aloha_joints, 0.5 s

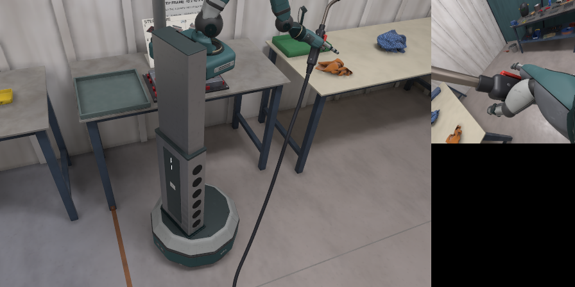R joints 33 19 138 -36 87, 519 -259 1337, 89 14 -44, 1 -96 -28, 65, tips 19 12 125, 26 141 99, 6 42 99. Torso joints 966. Base. Camera -841 -1011 2044, 51 53 -68, 75 -66 5
[0.577, 0.327, 2.412, -0.627, 1.524, 0.67, 0.019, 0.012, 0.125, 0.026, 0.141, 0.099, 0.006, 0.042, 0.099, 0.966, 0.000, 0.000, 0.000]

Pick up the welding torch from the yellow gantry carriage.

[0.586, 0.309, 2.407, -0.589, 1.496, 0.64, 0.019, 0.013, 0.125, 0.026, 0.141, 0.099, 0.006, 0.038, 0.096, 0.967, 0.000, 0.000, 0.000]
